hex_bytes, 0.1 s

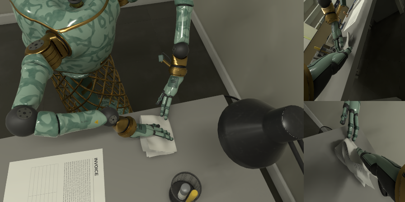R -17 763 330, 4 99 -16, 99 -2 13, 22, tips 46 87 62, 24 118 83, 5 126 88. L 78 765 497, 12 99 -10, 34 5 94, 24, tips 46 -88 62, 23 -119 82, 5 -129 82. Camera 1505, 0 84 55, 100 0 0

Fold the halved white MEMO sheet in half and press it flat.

7E67FA76B800800800C038008008008058067F48008008007C57EF754800800800B7B8008008007F37F87F9800800800
